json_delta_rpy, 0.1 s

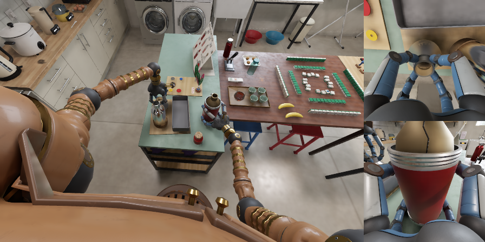R 752 -3 89, 74 66 -15, 39 -60 -70, 145, tips 0 -84 179, 78 4 179, 5 81 179, -81 -4 179. L 732 381 93, -1 0 -100, -48 -88 1, 49, tips 0 33 178, 33 0 178, 0 -36 179, -35 0 178. Base. Head 16 59. Camera 102 21 979, 49 14 -86, 28 -96 0

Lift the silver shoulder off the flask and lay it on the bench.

{"right": {"grip": 0.67}, "left": {"position": {"x": 0.3, "y": 0.1, "z": -3.9}, "grip": 0.18}}
